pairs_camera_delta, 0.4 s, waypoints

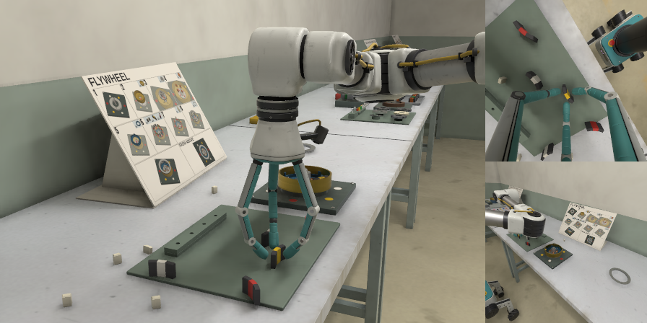R 50 134 769, 0 97 26, 2 26 -97, 28, tips 0 -20 199, 17 10 199, -17 11 199. Base. Camera 356, 0 -96 -26

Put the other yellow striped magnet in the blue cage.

position x=+0 y=+0 z=+1 grip=-17 thumb thumb_x=+0 thumb_y=+11 thumb_z=+0 index index_x=-9 index_y=-6 index_z=+0 middle middle_x=+9 middle_y=-6 middle_z=+0 | base forward=+0 left=+0 turn_left=+0.0
